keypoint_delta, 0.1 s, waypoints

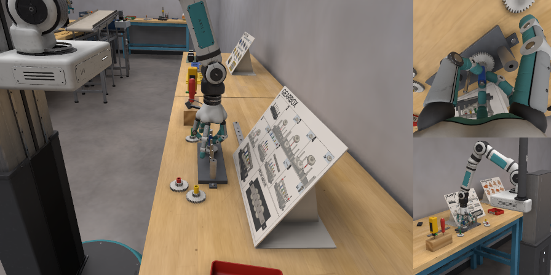R 29 461 891, 0 100 0, 100 0 4, 10, tips 0 -13 132, 93 -30 143, 8 10 132, -7 10 133, -93 -31 143. Base. Camera 1372, 2 44 90, 100 -3 0

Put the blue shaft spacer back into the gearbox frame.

R500502500510499502491500500t500502499i500500500m499498499r501498499l500500500 B500499500
